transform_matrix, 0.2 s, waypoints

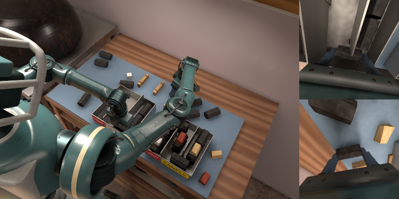R 625 -333 47, 8 19 -98, -92 40 0, 70. L 336 -148 48, 0 0 -100, -27 -96 0, 80. Base. Camera -118 -409 944, 57 17 -80, 30 -95 1
right matrix: -0.393 -0.916 0.082 0.625 -0.896 0.402 0.191 -0.333 -0.208 0.002 -0.978 0.047; gripper: 0.070
left matrix: 0.962 -0.274 -0.005 0.336 -0.274 -0.962 0.001 -0.148 -0.005 0.001 -1.000 0.048; gripper: 0.080
base: 0.000 0.000 0.000

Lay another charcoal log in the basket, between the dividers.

right matrix: -0.392 -0.916 0.084 0.624 -0.895 0.401 0.193 -0.332 -0.210 0.001 -0.978 0.070; gripper: 0.066
left matrix: 0.966 -0.258 -0.004 0.336 -0.258 -0.966 -0.003 -0.148 -0.003 0.004 -1.000 0.052
base: 0.001 0.000 0.001
